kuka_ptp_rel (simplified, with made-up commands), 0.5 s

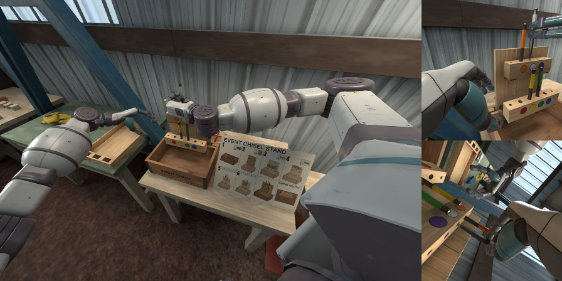R joints 90 64 -94 131 -14 -60 6, 703 -248 426, 87 -50 -2, 50 87 -4, 8, tips 22 42 153, 30 71 155, 6 71 155. L joints 73 19 -56 59 114 -60 -34, 810 -77 259, -30 -56 -77, -53 77 -36, 69, tips 21 -13 153, 30 -102 154, 6 -103 154. Torso joints 551. Base. Head -32 44. Camera 122 -44 735, 61 -38 -69, -53 -85 0

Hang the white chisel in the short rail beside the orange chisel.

R: PTP_REL {A1 -2.33, A2 -0.57, A3 -1.47, A4 -1.21, A5 -4.14, A6 0.08, A7 2.25}
R: GRIP(0.0)
L: GRIP(69.2)
